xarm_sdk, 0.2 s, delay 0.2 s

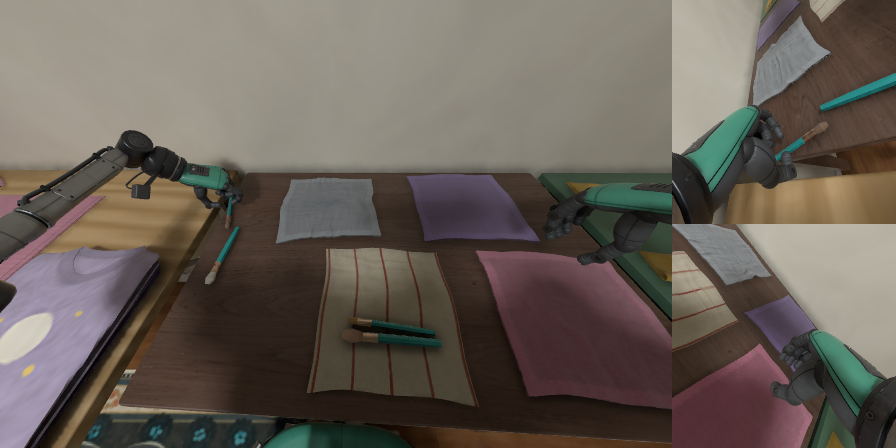R 446 -369 902, 0 -1 -100, 94 35 0, 35, tips 15 22 124, 21 72 125, 4 72 125, -12 73 122, -28 75 109. L 652 314 791, 15 0 -99, -29 96 -5, 13, tips 17 -28 107, 17 -67 108, 7 -44 74, -10 -41 66, -21 -39 60. Base. Head 3 32. Camera 209 -19 1194, 68 6 -73, 5 -100 -3
right.set_servo_cartesian([446.2, -369.2, 902.0, -179.9, 0.3, 110.2])
right.set_gripper_position(314)
right.move_thumb(14.7, 21.8, 124.2)
right.move_index(21.0, 72.4, 125.2)
right.move_middle(4.1, 72.1, 125.4)
right.move_ring(-12.4, 72.7, 121.7)
right.move_little(-27.5, 74.9, 109.0)
left.set_servo_cartesian([652.0, 313.9, 791.1, -177.3, 8.1, -162.8])
left.set_gripper_position(112)
left.move_thumb(17.3, -27.5, 106.6)
left.move_index(17.4, -66.5, 108.1)
left.move_middle(6.6, -43.8, 74.0)
left.move_ring(-9.8, -40.6, 66.3)
left.move_little(-21.1, -39.4, 59.9)
base.move(0.0, 0.0, 0.0)
head.move(3.0, 31.9)

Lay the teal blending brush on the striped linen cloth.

right.set_servo_cartesian([446.2, -369.2, 901.9, -179.8, 0.3, 110.3])
right.set_gripper_position(316)
right.move_thumb(14.6, 21.5, 124.3)
right.move_index(20.9, 72.6, 125.4)
right.move_ring(-12.4, 73.0, 121.7)
right.move_little(-27.4, 75.2, 108.9)
left.set_servo_cartesian([653.2, 312.9, 772.3, -177.3, 8.1, -162.8])
left.move_index(17.4, -66.4, 108.2)
left.move_middle(6.6, -43.8, 74.1)
left.move_ring(-9.8, -40.6, 66.4)
left.move_little(-20.8, -39.4, 60.0)
base.move(0.0, -0.1, 0.0)
